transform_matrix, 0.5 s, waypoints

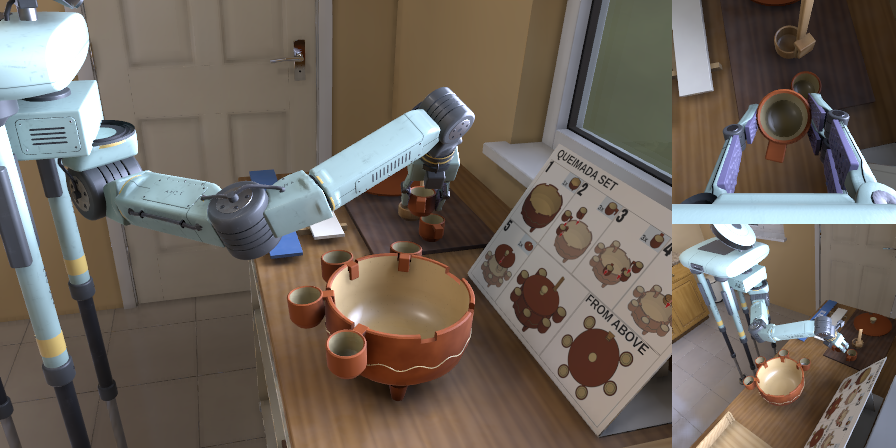R 823 -98 139, 10 53 -84, 98 -20 -1, 52. Base. Camera 420 -1077 629, 20 86 -47, 97 -22 1
matrix: 0.171 0.980 0.099 0.823 0.827 -0.197 0.527 -0.098 0.536 -0.008 -0.844 0.139; gripper: 0.052
base: 0.000 0.000 0.000

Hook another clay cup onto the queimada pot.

matrix: 0.607 0.696 0.384 0.851 0.589 -0.718 0.370 -0.225 0.533 0.002 -0.846 0.175; gripper: 0.046
